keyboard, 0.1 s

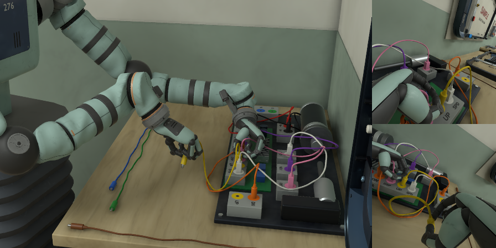R 5 554 1066, 12 97 23, 88 1 -48, 3, tips 15 27 90, 17 47 92, 5 38 52. L 140 587 1133, -48 57 -67, -82 -1 58, 0, tips 16 -35 90, 16 -41 91, 5 -38 53. Base. Camera 1484, 0 40 92, 100 -1 0

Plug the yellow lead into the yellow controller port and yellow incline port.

R> x3
